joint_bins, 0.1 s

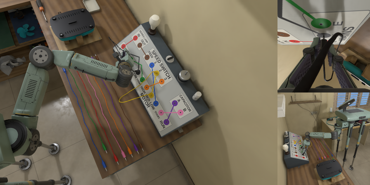R joints -57 109 97 101 -47 -97 35, 833 252 101, 41 78 -46, -81 9 -58, 13. Torso joints 556. Base. Camera 531 -303 1008, 26 31 -91, 88 -46 10

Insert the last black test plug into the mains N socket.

120 126 120 130 120 138 136 8 128 128 128 128
